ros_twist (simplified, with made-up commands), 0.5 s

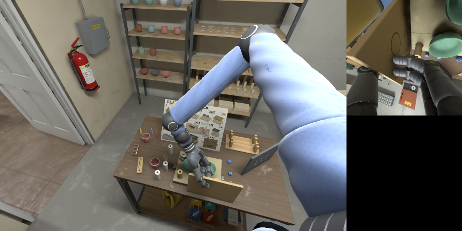R 435 -279 147, -55 -38 -74, 75 -62 -24, 2, tips 0 -38 181, 15 -14 154, -15 -13 154. Base. Camera 138 -25 906, 71 -18 -68, -25 -97 0

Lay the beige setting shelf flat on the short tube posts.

twist: {linear: {x: 0.002, y: 0.001, z: 0.020}, angular: {x: 0.11, y: -0.06, z: 0.00}}
gripper: {position: 0.000}
thumb: {thumb_x: 0.000, thumb_y: 0.000, thumb_z: 0.000}
index: {index_x: 0.000, index_y: 0.005, index_z: -0.002}
middle: {middle_x: 0.000, middle_y: 0.002, middle_z: -0.006}
cmd_vel: {linear: {x: 0.000, y: 0.000}, angular: {z: 0.000}}
